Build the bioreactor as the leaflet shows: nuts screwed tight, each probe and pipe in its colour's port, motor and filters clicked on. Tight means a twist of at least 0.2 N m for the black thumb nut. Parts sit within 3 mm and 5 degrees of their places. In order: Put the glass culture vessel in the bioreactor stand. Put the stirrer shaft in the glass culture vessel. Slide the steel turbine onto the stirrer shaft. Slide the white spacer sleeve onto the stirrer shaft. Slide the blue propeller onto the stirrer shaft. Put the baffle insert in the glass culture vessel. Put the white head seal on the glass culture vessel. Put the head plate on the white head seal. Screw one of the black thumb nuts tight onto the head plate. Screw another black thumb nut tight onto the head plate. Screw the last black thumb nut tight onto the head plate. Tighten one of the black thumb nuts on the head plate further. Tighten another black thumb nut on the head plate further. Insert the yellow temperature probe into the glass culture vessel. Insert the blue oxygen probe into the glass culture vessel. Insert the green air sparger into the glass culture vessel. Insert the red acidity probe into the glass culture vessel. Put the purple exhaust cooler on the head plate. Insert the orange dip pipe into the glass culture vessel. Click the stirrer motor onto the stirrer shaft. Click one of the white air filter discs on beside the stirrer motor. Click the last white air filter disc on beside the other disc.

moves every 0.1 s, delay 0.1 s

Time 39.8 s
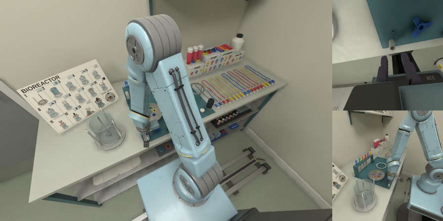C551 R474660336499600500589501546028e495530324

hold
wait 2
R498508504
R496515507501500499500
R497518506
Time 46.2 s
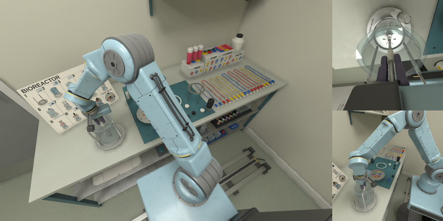C551 R417639343501600501586499551013e479538324

hold
hold
R500500500500500500510
R500500500500500500509
hold
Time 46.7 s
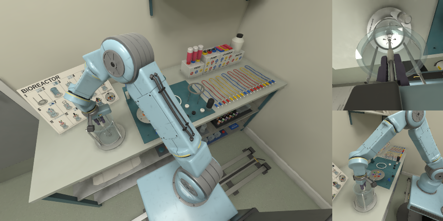C551 R417639343501600501586499551015e479538324

hold
R499500500
R498500499
R498500499
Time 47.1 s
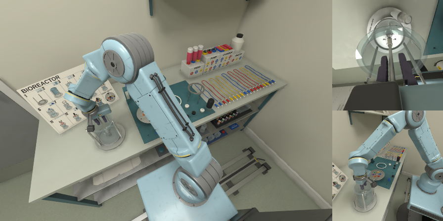C551 R417639343501600501586499551023e479538324

hold
hold
R500486500
R500471500
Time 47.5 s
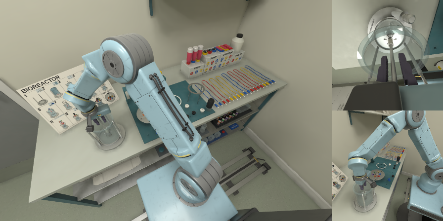C551 R416639343501600501586499551023e479539324

R503458500e518485492
R507455501500501500523
R518465503500506500500
R529484503500512500500
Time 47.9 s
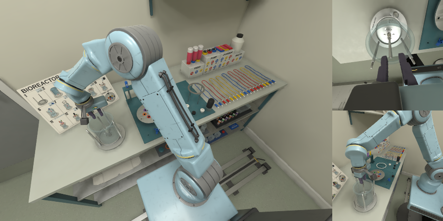C551 R418623343500600501587499550024e486532320

R538501506499516500500
R544511506499518500500
R547518507500519500500
R546521507500518500500
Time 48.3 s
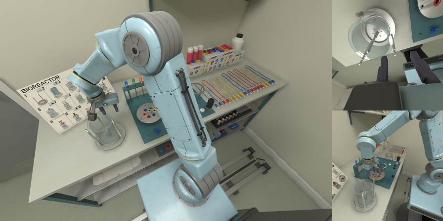C551 R433621346500600500596500529046e496526316

R546527507500517500500
R542532506500516500500
R538536505500515500500
R536539506500514500500
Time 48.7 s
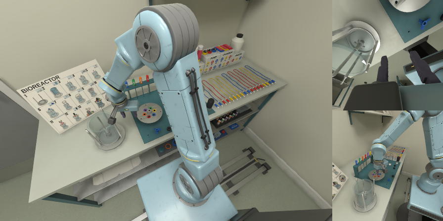C551 R453633349500600500600500504046e502524316

R534540505500513500500
R534541505500513500500
R534541505500513500500
R532538505500512500500
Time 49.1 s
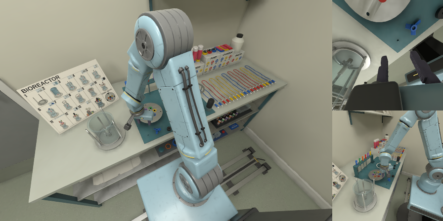C551 R468650351500600500598500483046e500528324

R525530503500510500500
R518521502500507500500
R509511501
R503503501500501499500
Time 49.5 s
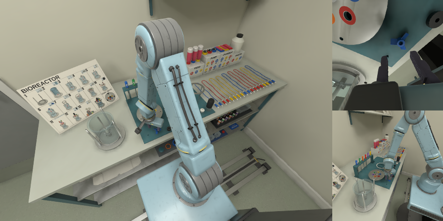C551 R479664353499600500595501468046e497535334

hold
hold
hold
hold
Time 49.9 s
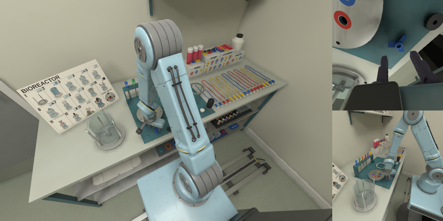C551 R480664353500600500594500467046e496535334

hold
R501506505500501501500
R503513509
R503516508499501500500
R501514504
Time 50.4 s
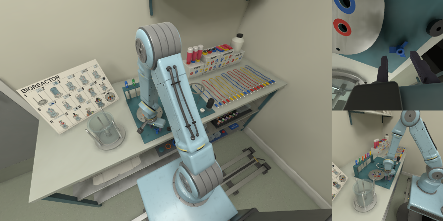C551 R481668355499600500594501466046e496537337

R503510501
R505506499
hold
hold
